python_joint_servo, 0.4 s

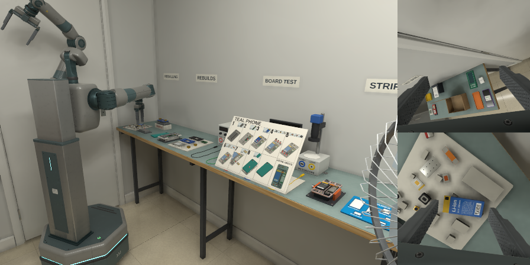R joints 94 7 -104 61 -80 80 132, 729 -14 864, 0 0 -100, 98 19 0, 92. L joints 145 -8 -1 92 -147 -105 -118, -22 337 1539, -19 64 -75, 64 -49 -59, 128. Torso joints 641. Base. Camera -1104 -1291 1345, 90 34 -26, 36 -93 0
right.servo_j([1.640, 0.122, -1.816, 1.068, -1.399, 1.395, 2.304])
right.gripper.move(0.092)
left.servo_j([2.531, -0.139, -0.015, 1.606, -2.564, -1.826, -2.064])
left.gripper.move(0.128)
torso.move(0.641)
base.move(0.000, 0.000, 0.000)

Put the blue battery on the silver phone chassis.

right.servo_j([1.623, 0.122, -1.823, 1.071, -1.409, 1.379, 2.308])
